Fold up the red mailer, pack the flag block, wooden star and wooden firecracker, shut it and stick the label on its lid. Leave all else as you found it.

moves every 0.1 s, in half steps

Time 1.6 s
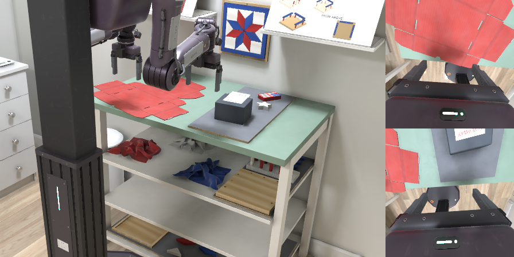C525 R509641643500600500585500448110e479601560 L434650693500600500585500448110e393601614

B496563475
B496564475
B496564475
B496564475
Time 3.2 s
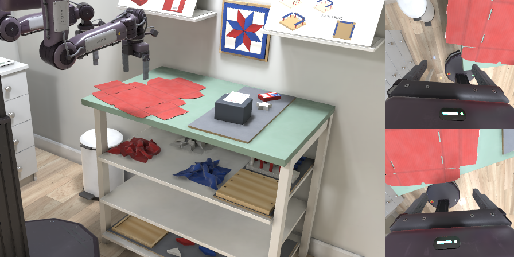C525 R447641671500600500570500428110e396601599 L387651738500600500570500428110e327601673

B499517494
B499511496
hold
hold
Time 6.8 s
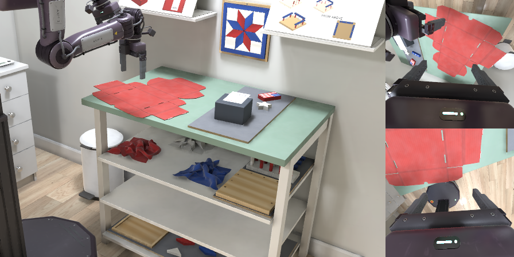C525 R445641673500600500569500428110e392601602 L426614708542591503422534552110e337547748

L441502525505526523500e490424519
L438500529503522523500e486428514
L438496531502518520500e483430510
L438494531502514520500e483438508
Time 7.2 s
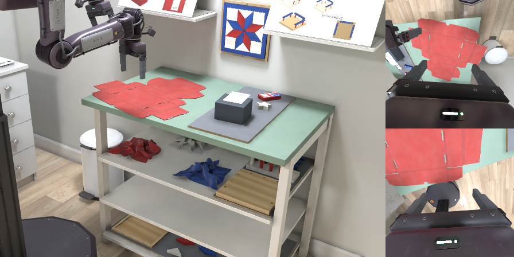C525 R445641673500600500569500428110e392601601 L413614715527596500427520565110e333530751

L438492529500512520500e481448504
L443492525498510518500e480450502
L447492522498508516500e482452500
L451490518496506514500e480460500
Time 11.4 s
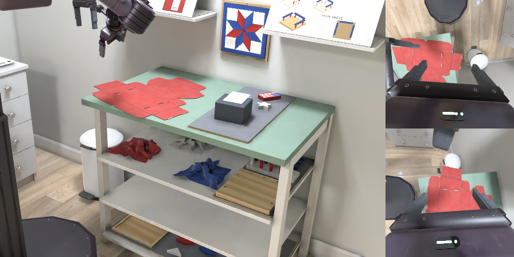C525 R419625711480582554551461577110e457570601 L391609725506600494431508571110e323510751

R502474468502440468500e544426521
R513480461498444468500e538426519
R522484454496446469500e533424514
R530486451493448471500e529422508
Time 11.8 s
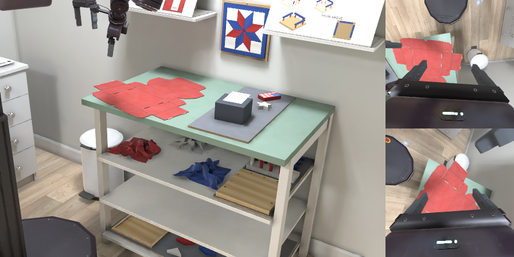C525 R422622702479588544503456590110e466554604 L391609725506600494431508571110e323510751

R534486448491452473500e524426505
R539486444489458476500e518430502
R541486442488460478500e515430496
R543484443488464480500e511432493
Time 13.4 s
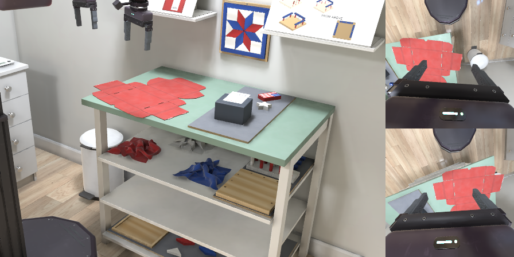C525 R450610665494600507431491572110e470512594 L391610725506600494431508571110e323510751

R501498494498498500500
R500498498
hold
hold
hold
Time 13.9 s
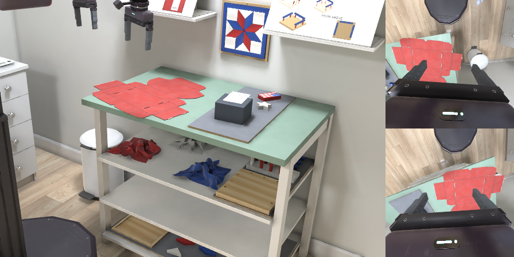C525 R450610665494600506431491571110e470511594 L391610725506600494431508571110e323510751

hold
R497498496
hold
R496498498
hold
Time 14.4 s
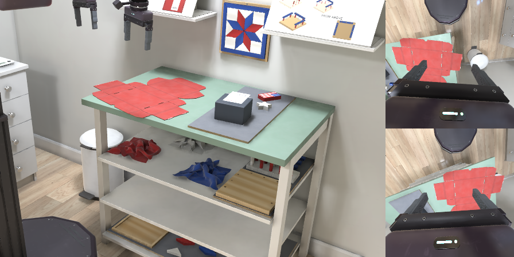C525 R450610664494600506431491571110e470511593 L391610725506600494431508571110e323510751

hold
hold
R498504498e500504504 L498504498e502508500
R498514498e500514504 L498512498e502516500
R498524498e500526504 L498522498e502526500
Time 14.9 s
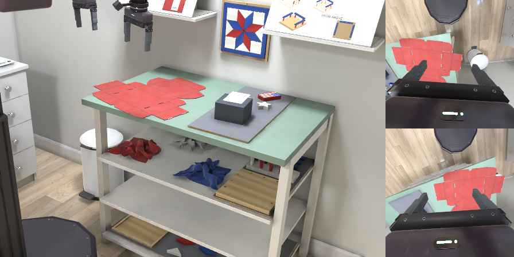C525 R450611664494600506431491571110e470513593 L391611725506600494431508571110e323512751

R498532500e502536504 L498534500e502536500
R498542500e501542506 L498544500e504544500
R498550500e501546506 L498550498e506548501
R498552498e501550506 L498552498e506548501
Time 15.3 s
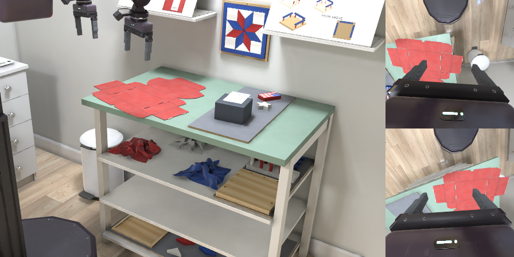C525 R450621664494600506431491571110e470522594 L391621725506600494431508571110e323521751

R498546498e502548504 L498548500e504546500
R498542498e500544504 L498542498e502544500
R498540498e500542504 L498540498e502544500
R498540498e500544504 L498540498e502544500
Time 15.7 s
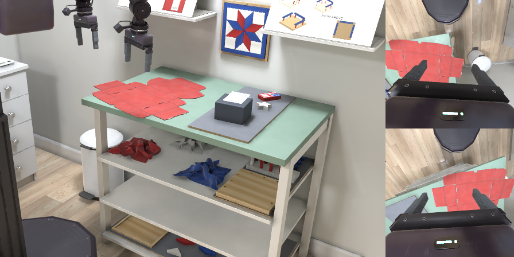C525 R450631664494600506431491571110e470532594 L391631725506600494431508571110e323531751

R498544498e502546504 L498542500e502544500
R498540498e502542504 L498540500e502542500
R498536500e500538504 L498536500e502538500
R498538500e500542504 L498538498e502540500
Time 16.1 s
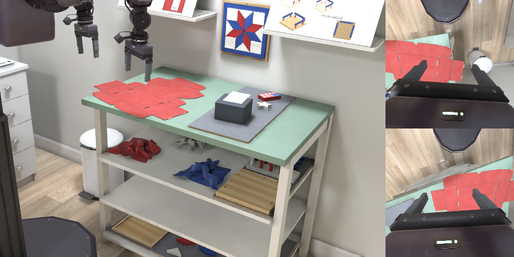C525 R450640664494600506431491571110e470541594 L391640725506600494431508571110e323541751

R498544498e502546504 L498544498e504544500
R498538498e500540504 L498538498e504540500
R498536498e500538504 L498536498e502540500
R498540498e500542504 L498540498e502542500
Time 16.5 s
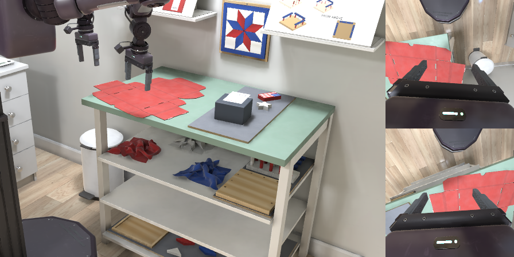C525 R450650664494600506431491571110e470550594 L391650725506600494431508571110e323550751

R498542498e500544504 L498542500e502542500
R498538500e500544504 L498538500e502542500
R498532500e500540502 L498532498e500540500
R498524498e500530502 L498524498e500532500
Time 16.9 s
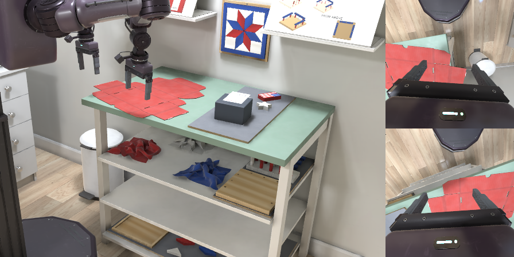C525 R450658664494600506430491571110e470560594 L391658725506600494431508571110e323559751

R498512498e500516502 L498512498
hold
hold
hold
hold
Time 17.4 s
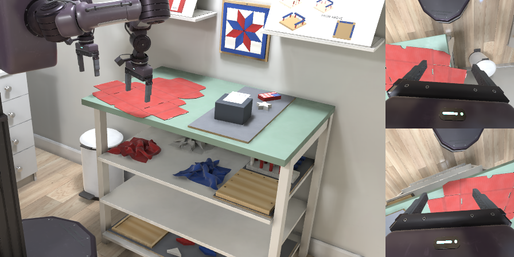C525 R450660664494600506431491571110e470561593 L391660724506600494431508571110e323561751

R504522502500500500460 L506522501500500500460
R509542505500500500460 L512544499500500500460
R511550505500500500460 L514550500498500500460
R511550505 L514548500
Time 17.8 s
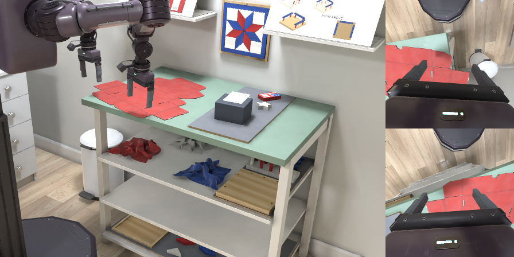C525 R452667665494600506431491571110e470565596 L394667725506600493431509571110e327565751

R510550503 L512548501
R508548503 L510548499500498498460
R504548502 L508550499500498498460e527524497
R502544504500498498500 L506546497500500498471e525522497
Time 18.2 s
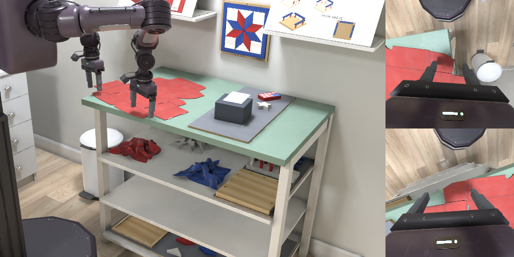C525 R454679666494600506431491571095e471571600 L396679725506600493430509571054e332571751

R497526506500498498460e500524516 L507526495e521516496
R491506507500500500460e501520506 L507506491
R485504510 L507498489
R482502512 L507498491
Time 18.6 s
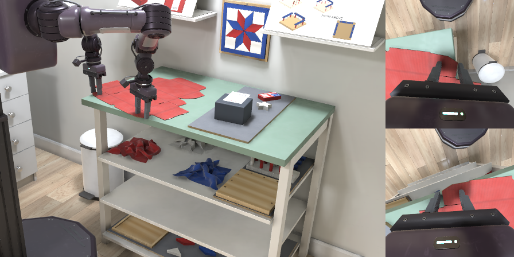C525 R453682667495600505430493571042e471574602 L398682723506600493430510571040e335572751

R484492512 L505490495500500500500
R487482510 L505480493
R489474509 L509472489
R487472509 L510472487
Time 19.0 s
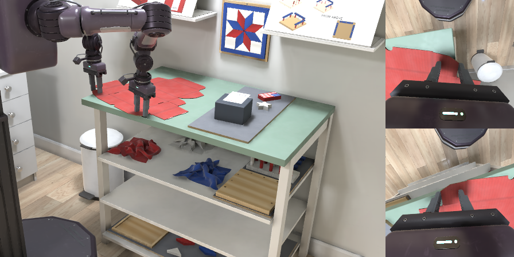C525 R453679668495600504430494571042e471573602 L398679723505600494430508571041e336571751

R485474510 L512474485
R482474514 L514474484
R475468521 L521468476
R468462530 L528464469
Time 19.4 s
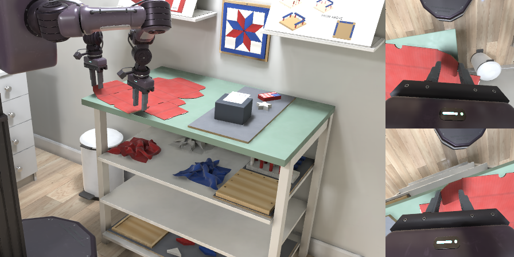C525 R451673670496600504430494571043e471570603 L400673721505600495430507571041e337568750

R461466538507500507500 L535468462495500493500
R464470534509500507500 L532470466493500493500
R462476534514500514500 L535478462488500486500
R464484532518500518500 L533486464482500482500
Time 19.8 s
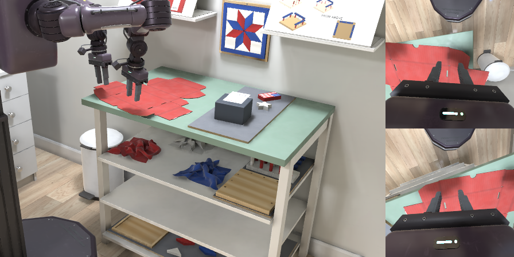C525 R443667678489599511431484570041e471570605 L408667713511599488431516570039e339567749

R491492505518500518500 L505492493480500481500
R521498474518500518500e503508422 L473496523482500482500
R535498460522500521500 L459496537481500478500
R535496460525500523500 L457496537475500475500e389518503
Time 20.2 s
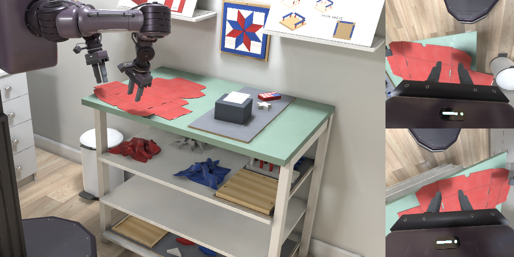C525 R445666676475593526434464566041e471572589 L406666716526593474435536566039e321571753

R537500462527500527500 L461500536471500472500
R538504466530500532500 L467504536468500468500
R538508470534500536500 L471510539466500466500
R535514478534500534500 L476514535468500466500
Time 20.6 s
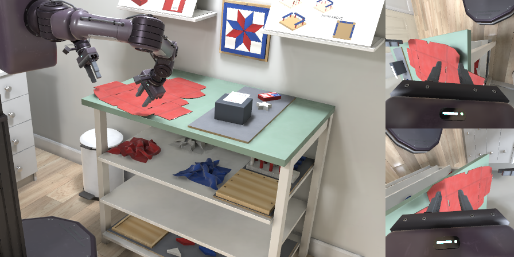C525 R454667668454576546447435554041e467578570 L398667724546576453447565554039e299577750

R510524497522502521500 L495522511480500480500
R482530516505500505500 L516530484495500495500
R466530530488500486500 L532530468512500514500
R468524532475500475500 L532526468523500523500
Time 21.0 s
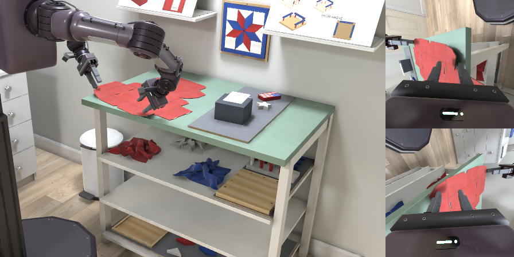C525 R452673671451571550450430551041e467582573 L401673723549571449450570550039e302581751

R480510518482500482500 L519512478518500516500
hold
hold
R496498498
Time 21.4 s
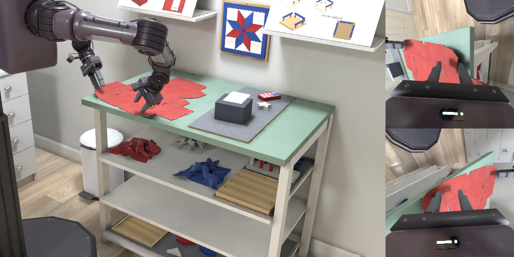C525 R450674673456579544445438556041e469581577 L403675720543578455445562556039e307580752

hold
hold
R500500500 L500500502
R500500500
